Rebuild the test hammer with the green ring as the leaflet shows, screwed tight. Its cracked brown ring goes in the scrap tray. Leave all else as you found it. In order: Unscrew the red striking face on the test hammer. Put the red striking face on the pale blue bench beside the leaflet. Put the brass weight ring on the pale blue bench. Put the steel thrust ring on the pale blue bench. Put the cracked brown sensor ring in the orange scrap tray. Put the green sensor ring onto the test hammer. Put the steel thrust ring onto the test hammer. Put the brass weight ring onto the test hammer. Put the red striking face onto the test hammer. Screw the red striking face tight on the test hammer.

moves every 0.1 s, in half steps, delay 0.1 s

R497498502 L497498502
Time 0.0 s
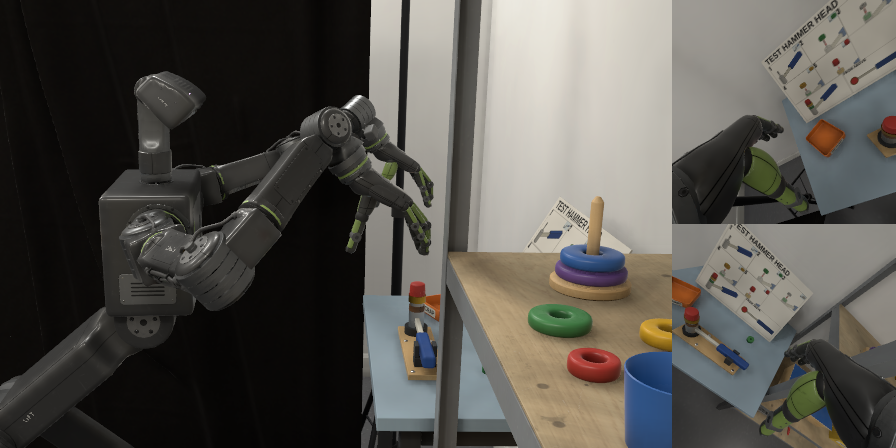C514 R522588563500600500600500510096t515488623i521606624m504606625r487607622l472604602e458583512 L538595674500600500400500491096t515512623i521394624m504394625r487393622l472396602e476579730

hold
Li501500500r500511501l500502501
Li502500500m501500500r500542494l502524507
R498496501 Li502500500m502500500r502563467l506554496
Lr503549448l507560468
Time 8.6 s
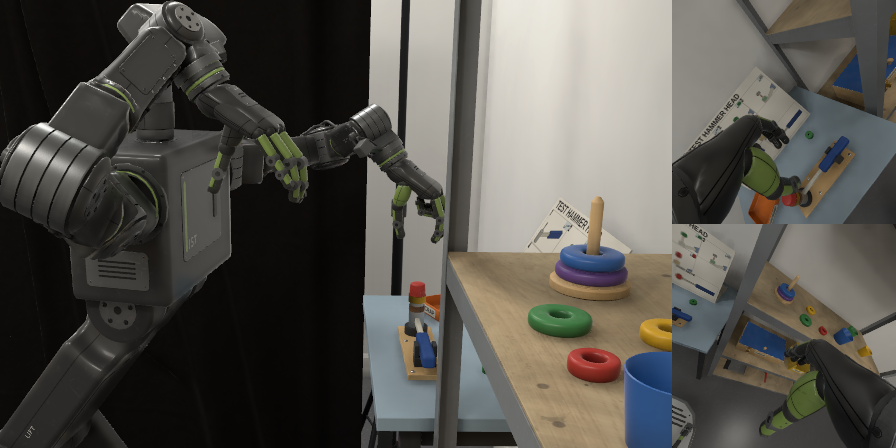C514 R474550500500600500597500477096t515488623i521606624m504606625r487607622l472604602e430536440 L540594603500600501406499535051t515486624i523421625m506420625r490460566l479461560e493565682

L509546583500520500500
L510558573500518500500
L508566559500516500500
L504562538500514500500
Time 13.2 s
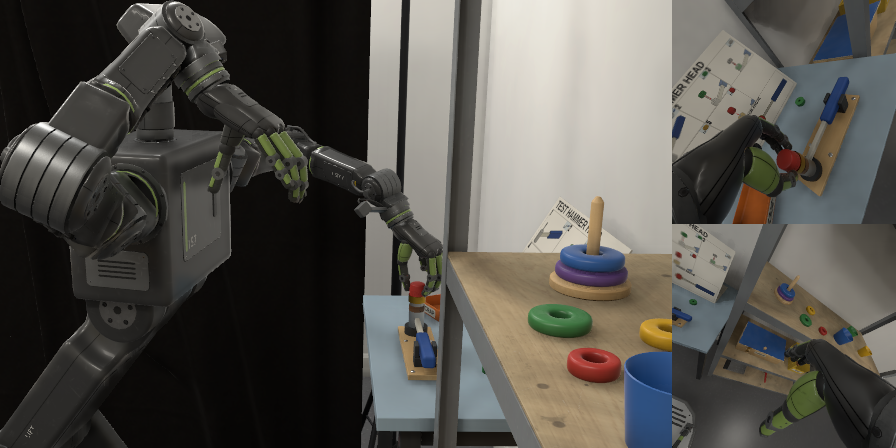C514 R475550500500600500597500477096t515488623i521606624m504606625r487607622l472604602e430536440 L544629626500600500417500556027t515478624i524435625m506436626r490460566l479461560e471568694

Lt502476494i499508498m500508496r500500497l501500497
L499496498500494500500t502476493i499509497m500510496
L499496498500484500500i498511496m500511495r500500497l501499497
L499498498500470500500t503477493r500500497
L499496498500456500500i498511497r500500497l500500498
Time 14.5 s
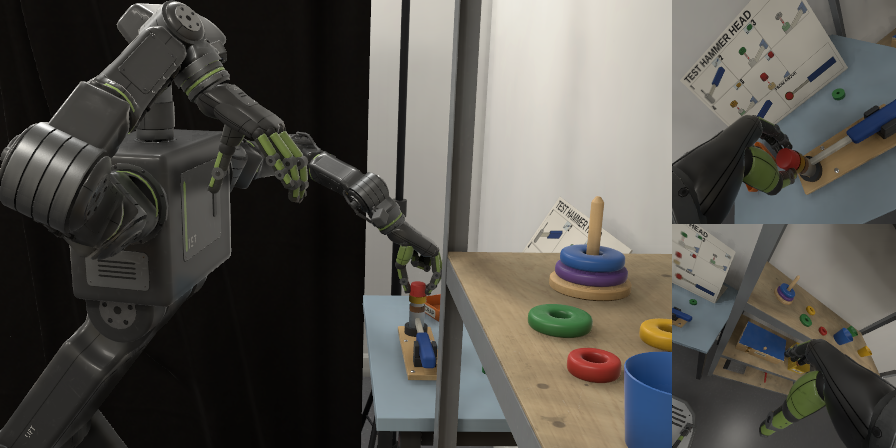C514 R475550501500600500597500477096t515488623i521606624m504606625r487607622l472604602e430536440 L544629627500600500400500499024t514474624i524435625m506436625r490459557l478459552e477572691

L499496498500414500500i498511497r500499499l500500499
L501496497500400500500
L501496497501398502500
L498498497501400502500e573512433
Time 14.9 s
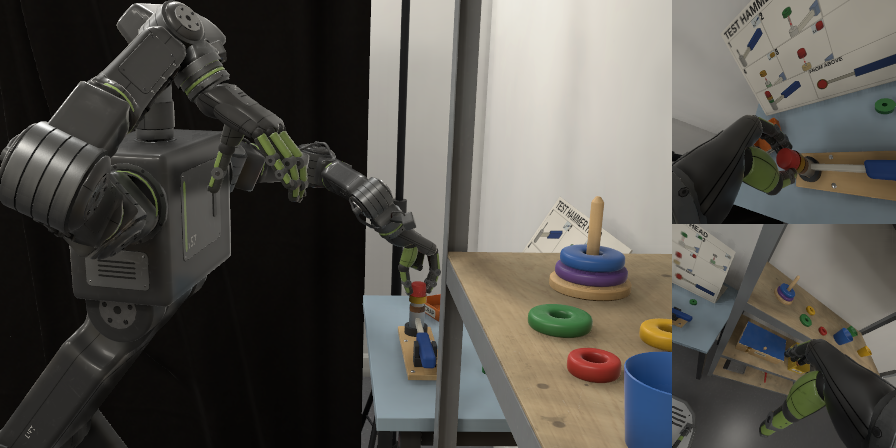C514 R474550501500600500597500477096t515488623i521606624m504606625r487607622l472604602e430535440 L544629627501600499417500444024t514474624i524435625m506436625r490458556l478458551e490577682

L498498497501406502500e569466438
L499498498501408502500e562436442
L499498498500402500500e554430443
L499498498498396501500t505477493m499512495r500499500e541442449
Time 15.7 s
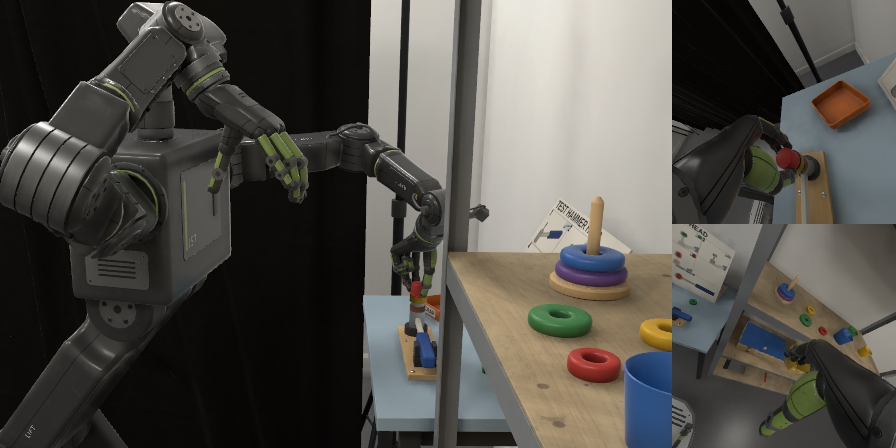C514 R475550500500600500597500477096t515488623i521606624m504606625r487607622l472604602e430535440 L544629626500600501550500414024t515474624i524435625m505436625r490457556l478458551e512560659

L498496501497396499500e499502503
L499498503497394499500
L499496503497396499500
L499496503496396498500
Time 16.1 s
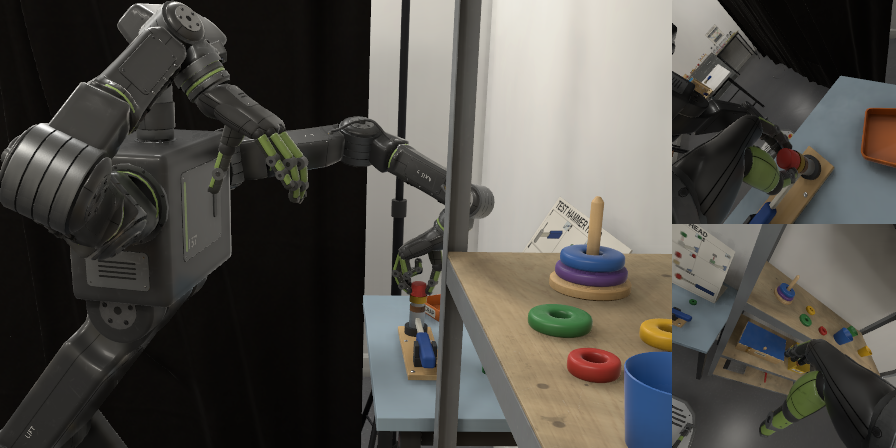C514 R475550500500600500597500477096t515488623i521606624m504606625r487607622l472604602e430536440 L544629626500600501597501474024t515474624i524435625m505436625r490457556l478458551e512558658

L499498503498394497500
L499498503499394498500
L499496503497396499500
L499496503496394498500
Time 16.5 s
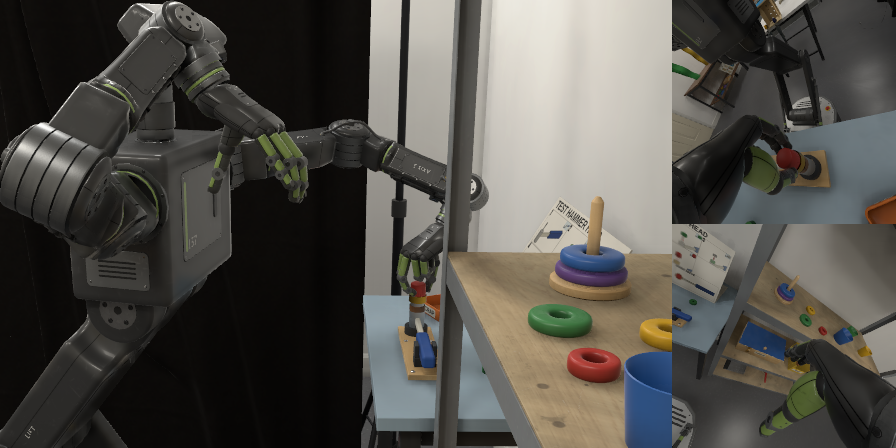C514 R474550500500600500597500477096t515488623i521606624m504606625r487607622l472604602e430536440 L544629626500600501587499550024t515474624i524435625m505436625r490457556l478458551e505561669

L499496503498394497500
L498496501499394498500t503477493m500510496
L498496501499394498500
L498496501496422498500
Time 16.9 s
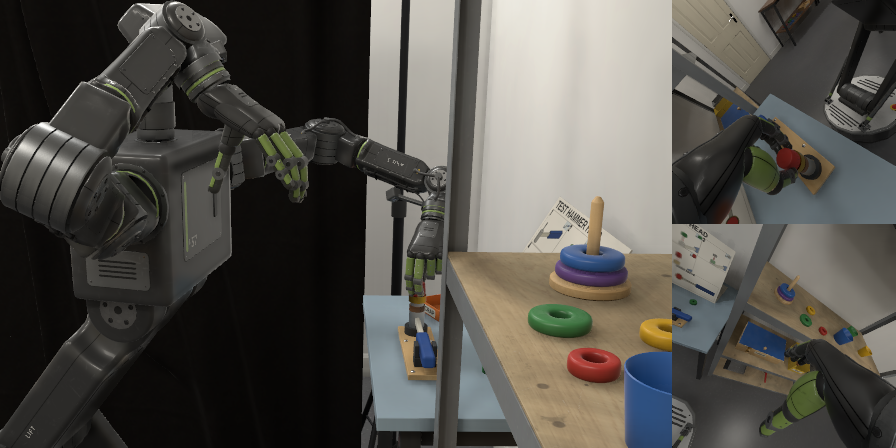C514 R475550501500600500597500477096t515488623i521606624m504606625r487607622l472604602e430536440 L544629626500600501526499597024t516474624i524435625m505437625r490457556l478458551e491562683

L500496500496464498500
hold
L499496498
hold
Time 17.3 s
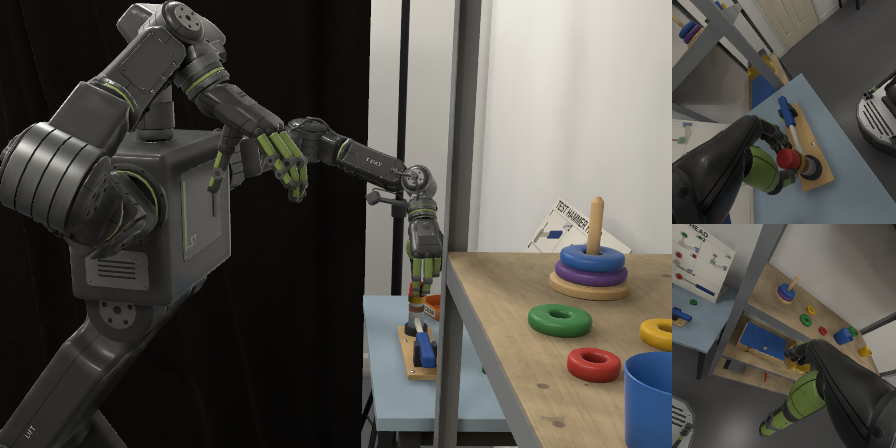C514 R474550501500600500597500477096t515488623i521606624m504606625r487607622l472604602e430536440 L544629626500600500490500600024t516474624i524435625m506436625r490457556l478458551e483562688

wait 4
Lt502477493i498512496
hold
hold
L497494499500502500500t501484496i499508498m500507498
L497494499500506500500t500495499i500502499m500502499
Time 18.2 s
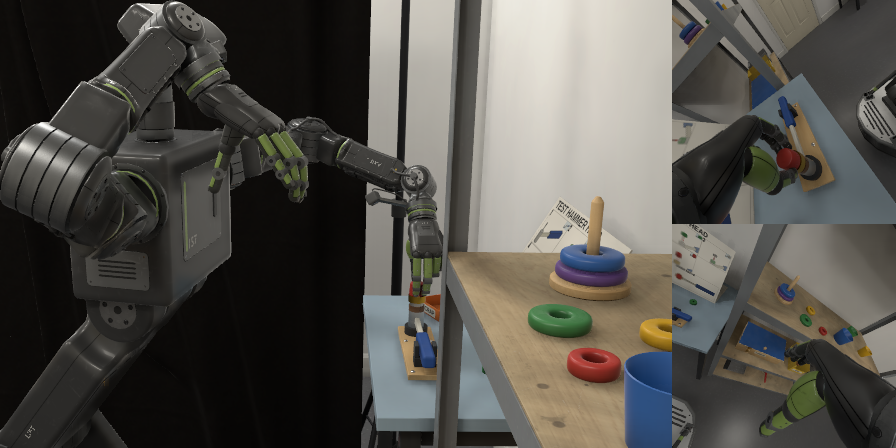C514 R475550501500600500597500477096t515488623i521606624m504606625r487607622l472604602e430536440 L544628626500600500491500600024t515474624i523435625m506436625r490457556l478458551e483562689

L499496498502506499500t500501500i500499500m500499500
L499496498502514499500t500503500i500497500m500497500
L497496499500550500500t500505500i500495500m500493500
L497496499501588502500t499510500i500489500m500488500r500500503l500501501e566490451
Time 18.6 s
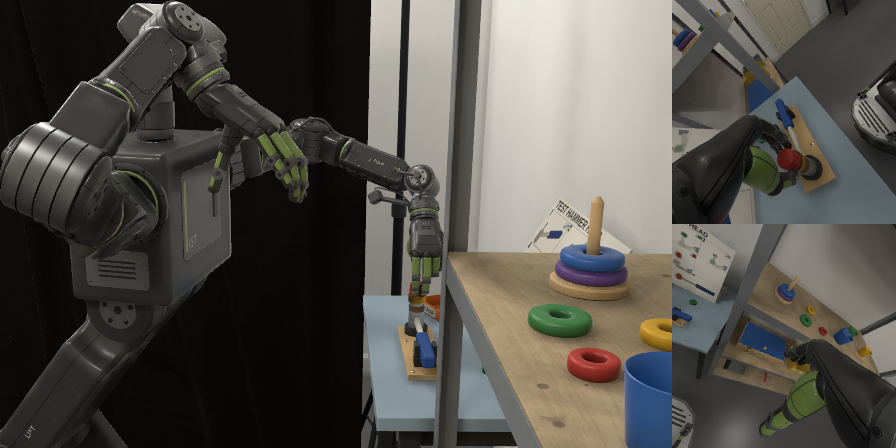C514 R474550501500600500597500477096t515488623i521606624m504606625r487607622l472604602e430536440 L544628626501600500502500600030t516477624i523432625m506434625r490457556l478458551e484562688

L499496498501604502500t499506500i500492500r500503506l501502506
L502496499500608500500r500501504l501501504
L498498501502610499500t500499500r500502505l501502504
L496498501502610499500m501500500r500501505l501502503
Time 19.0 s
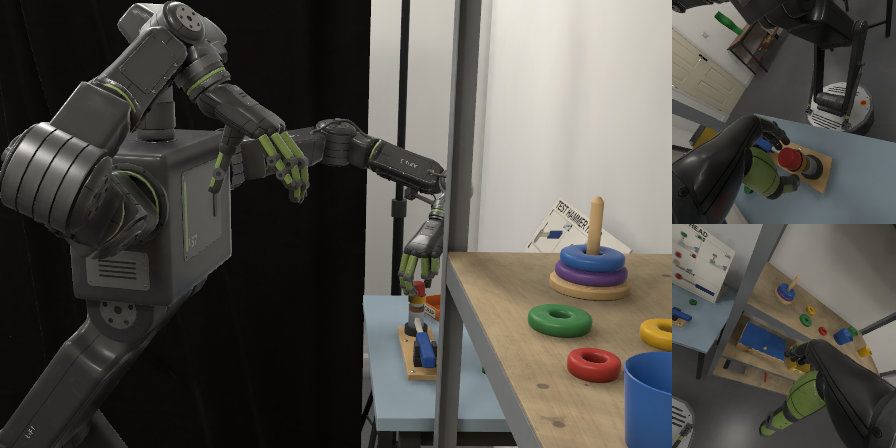C514 R475550500500600500597500477096t515488623i521606624m504606625r487607622l472604602e430535440 L544628626500600499572500569046t515484624i523423625m506423625r490459561l479460555e499561676

L497498499503608501500r500502503
L498498501503608501500r500500502l500500502e541486439
L498500501503608501500
L497498499502610499500e521478462
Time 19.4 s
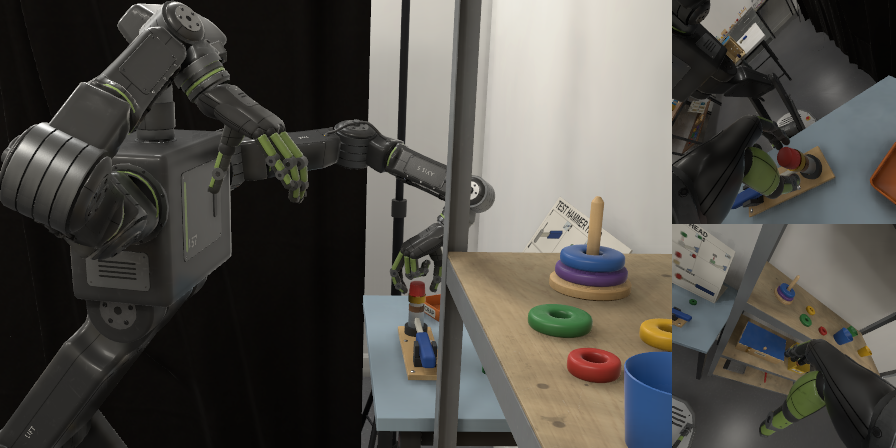C514 R475550500500600500597500477096t515488623i521606624m504606625r487607622l472604602e430536440 L544628626500600499600500494045t515483625i523423625m507423625r490460565l479462558e510560663

L498498501502608499500l500499501e513470472
L498498501502608499500
L498498501502608499500
L498498501502608499500e493478507
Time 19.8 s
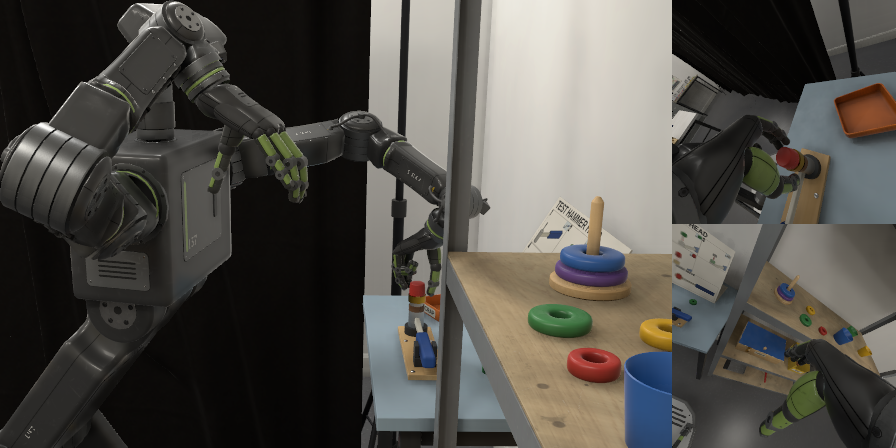C514 R475550500500600500597500477096t515488623i521606624m504606625r487607622l472604602e430535440 L544628626500600499563499422045t515483625i523423625m507423625r490460566l479461559e512555657

L498498501503606501500
L498498501503606501500
L498498501500606500500
L498498501500606500500
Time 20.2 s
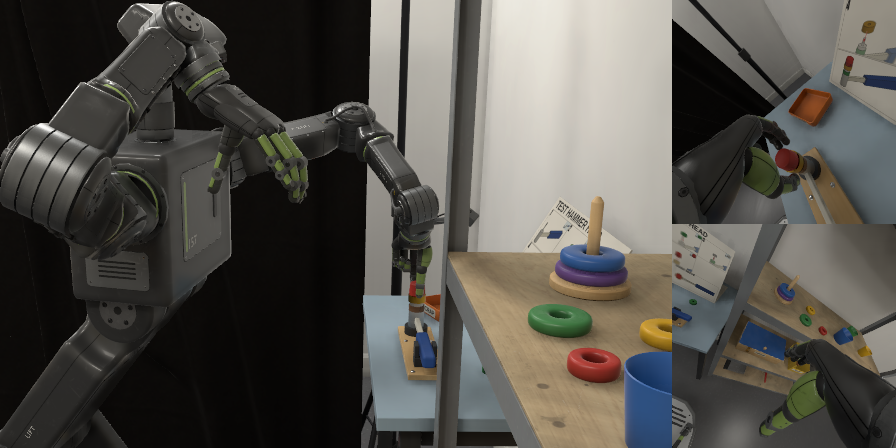C514 R475550500500600500597500477096t515488623i521606624m504606625r487607622l472604602e430536440 L544628626500600500486500401045t515483625i523423625m507423625r490460566l479461560e509551662

L498498501500606500500
L497498499500608500500e431534584
L498498501500606500500
L499498503499606498500
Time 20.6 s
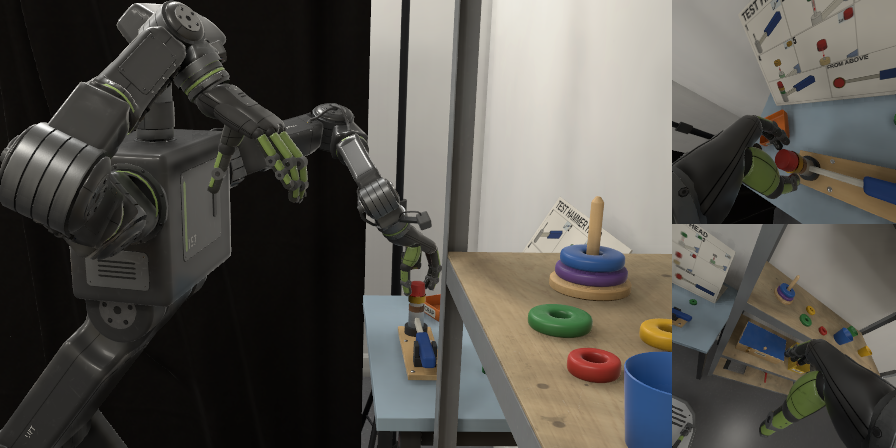C514 R475550500500600500597500477096t515488623i521606624m504606625r487607622l472604602e430535440 L543628626499600500418499443045t515483625i523423625m507423625r490460566l479461560e498553676

L499498503499602498500
L497500502500596500500
L498498501500588500500
L501498502497576499500
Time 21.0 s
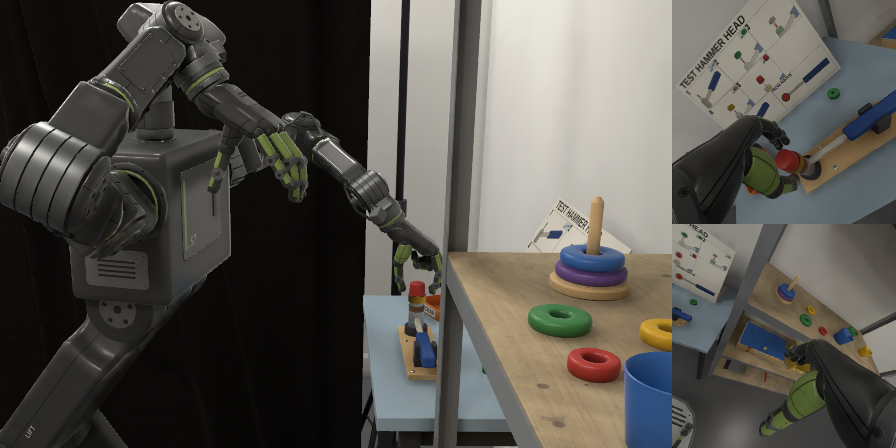C514 R474550501500600500597500477096t515488623i521606624m504606625r487607622l472604602e430535440 L543628626499600501401499515045t515483625i523423625m507423625r490460566l479461560e479559690

L501498502497570499500
L503496501497550499500
L503496501499522498500
hold
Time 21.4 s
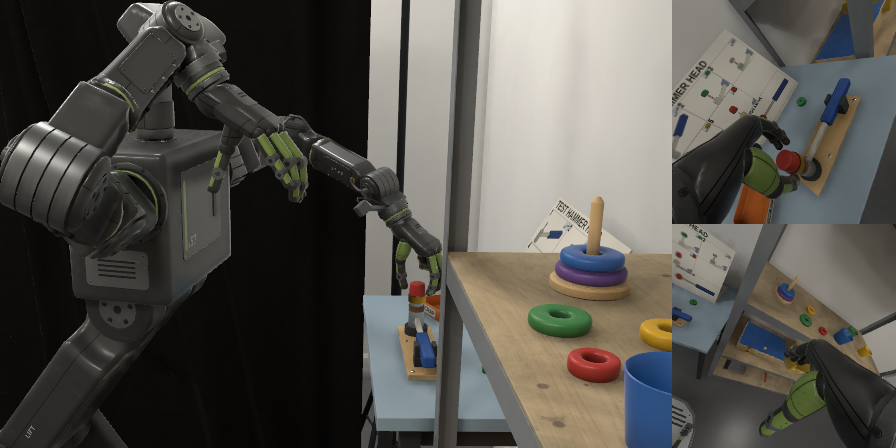C514 R474550501500600500597500477096t515488623i521606624m504606625r487607622l472604602e430535440 L544628626500600500417500556045t515483625i523423625m507423625r490460566l479461560e473562694

hold
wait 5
L500500500
hold
hold
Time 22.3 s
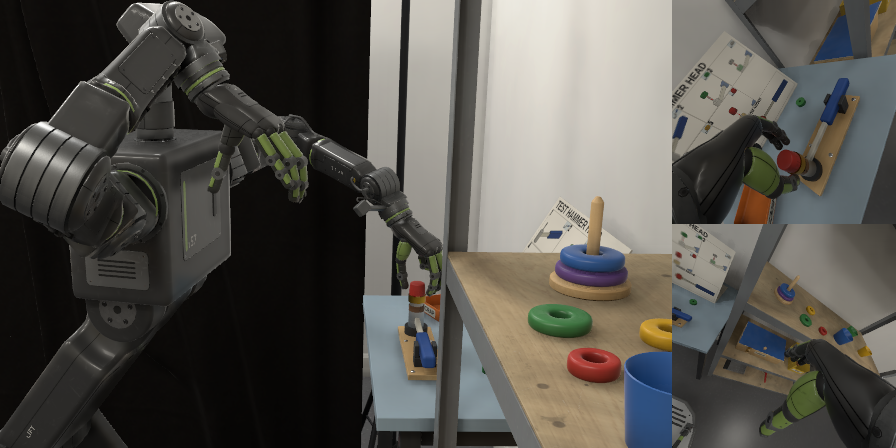C514 R474550501500600500597500477096t515488623i521606624m504606625r487607622l472604602e430535440 L544628626500600500417500556045t515483625i523423625m507423625r490460566l479461560e472562694

Lt500498500i500501500m500501500
Lt500495500i500505500m500505500
Lt500495500
Lt500495500i500505500m500505500
Lt500495500i500505500m500505500
